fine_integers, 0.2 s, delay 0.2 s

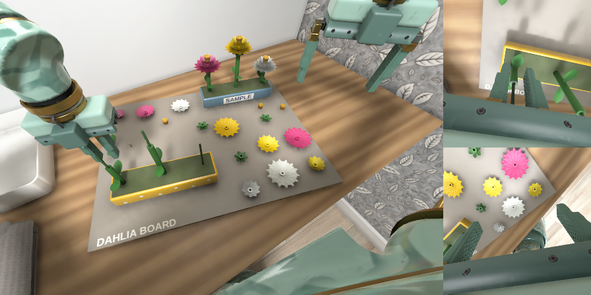R 379 -337 1032, -1 0 -100, -61 -79 1, 110. L 482 101 916, 0 0 -100, -16 -99 0, 21. Base. Head -24 54. Camera 195 -30 1225, 54 -24 -81, -41 -91 0
37866,-33690,103224,29689,-10161,-124,11000,48243,10053,91624,-31299,2588,43,2133,0,0,0,-4188,9423

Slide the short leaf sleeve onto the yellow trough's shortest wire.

37901,-33702,103206,29692,-10161,-134,11000,56607,11672,87928,-31298,2596,18,2133,10,9,-3,-4162,9408
